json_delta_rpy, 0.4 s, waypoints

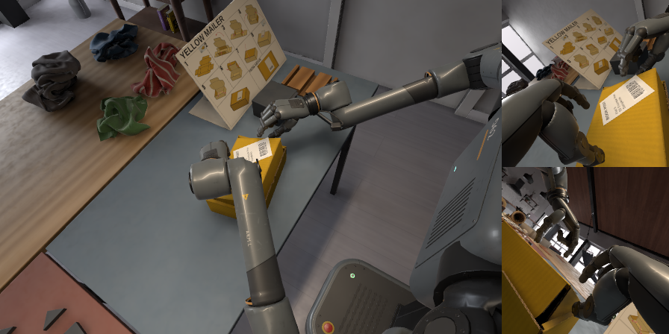R 556 -143 120, 47 52 -71, 47 53 70, 18, tips 16 22 124, 26 70 125, 6 44 75, -13 40 67. L 573 20 143, 3 -21 -98, -78 61 -16, 45, tips 17 -3 123, 27 -86 125, 6 -43 75, -13 -41 67. Base. Camera 230 311 794, 37 -41 -83, -83 -55 -10

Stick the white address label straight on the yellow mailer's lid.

{"right": {"position": {"x": 0.0, "y": -0.1, "z": 0.0}, "thumb": {"thumb_x": 0.1, "thumb_y": -0.2, "thumb_z": 0.0}, "index": {"index_x": -0.6, "index_y": 0.2, "index_z": 0.0}, "middle": {"middle_x": 0.0, "middle_y": -0.3, "middle_z": -0.3}, "ring": {"ring_x": 0.0, "ring_y": 0.0, "ring_z": 0.1}}, "left": {"position": {"x": -16.7, "y": -38.3, "z": 5.9}, "rotation": {"roll": -4.1, "pitch": -14.7, "yaw": 2.0}, "grip": 0.37, "thumb": {"thumb_x": 0.1, "thumb_y": -6.6, "thumb_z": 0.0}, "index": {"index_x": -0.2, "index_y": 7.1, "index_z": 0.0}, "middle": {"middle_x": 0.0, "middle_y": 0.0, "middle_z": 0.1}, "ring": {"ring_x": 0.0, "ring_y": 0.0, "ring_z": 0.5}}}
